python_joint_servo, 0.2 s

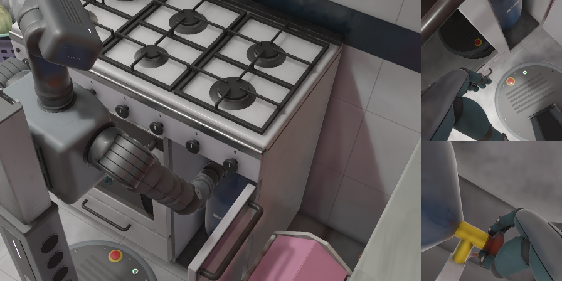R joints 27 13 -54 40 -110 -33 71, 593 -168 554, 85 -49 -18, 50 86 1, 23, tips 22 32 122, 23 64 124, 7 76 126, -10 41 57, -22 42 51. L joints 3 31 -60 143 16 -111 73, 147 53 634, -55 -7 -83, -84 1 55, 96, tips 15 12 123, 21 -106 124, 4 -106 125, -13 -107 122, -28 -104 102. Torso joints 561. Camera -426 -754 1917, 53 39 -75, 62 -78 3
right.servo_j([0.471, 0.234, -0.939, 0.701, -1.928, -0.575, 1.243])
right.gripper.move(0.023)
right.move_thumb(0.022, 0.032, 0.122)
right.move_index(0.023, 0.064, 0.124)
right.move_middle(0.007, 0.076, 0.126)
right.move_ring(-0.010, 0.041, 0.057)
right.move_little(-0.022, 0.042, 0.051)
left.servo_j([0.053, 0.538, -1.054, 2.488, 0.287, -1.930, 1.271])
left.gripper.move(0.096)
left.move_thumb(0.015, 0.012, 0.123)
left.move_index(0.021, -0.106, 0.124)
left.move_middle(0.004, -0.106, 0.125)
left.move_ring(-0.013, -0.107, 0.122)
left.move_little(-0.028, -0.104, 0.102)
torso.move(0.561)

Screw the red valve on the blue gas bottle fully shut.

right.servo_j([0.444, 0.117, -0.778, 0.674, -1.810, -0.612, 0.994])
right.gripper.move(0.008)
right.move_thumb(0.018, 0.059, 0.111)
right.move_index(0.021, 0.053, 0.120)
right.move_middle(0.006, 0.051, 0.118)
right.move_ring(-0.011, 0.042, 0.056)
right.move_little(-0.021, 0.041, 0.052)
left.servo_j([0.052, 0.539, -1.054, 2.488, 0.286, -1.928, 1.271])
